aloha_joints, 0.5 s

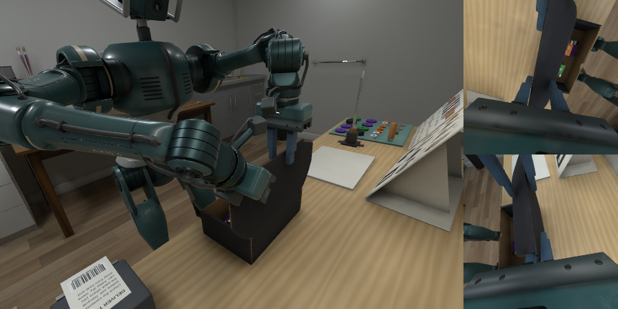R joints 89 38 -100 75 135 -58 -71, 550 -92 971, -2 72 -70, 100 3 0, 3. L joints 102 7 -103 66 105 -85 -32, 532 10 1006, 0 1 -100, -100 -2 0, 34. Torso joints 402. Base. Camera 773 -396 1224, -64 65 -41, 73 68 -5
[1.776, 0.125, -1.790, 1.156, 1.831, -1.487, -0.556, 0.31, 1.549, 0.657, -1.738, 1.305, 2.361, -1.007, -1.243, 0.02, 0.402, 0.000, 0.000, 0.000]

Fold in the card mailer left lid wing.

[1.766, 0.126, -1.798, 1.162, 1.818, -1.472, -0.557, 0.45, 1.558, 0.650, -1.747, 1.301, 2.355, -1.014, -1.225, 0.00, 0.401, 0.000, 0.000, 0.000]
